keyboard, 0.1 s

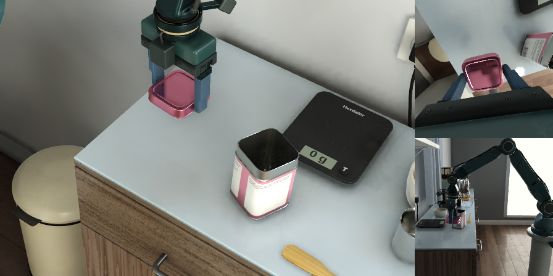R 3 731 805, 5 100 0, 75 -4 -66, 81. Camera 850, 5 72 69, 100 -7 0

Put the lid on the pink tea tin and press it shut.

> d14 r12 s12 e2 l1 x17
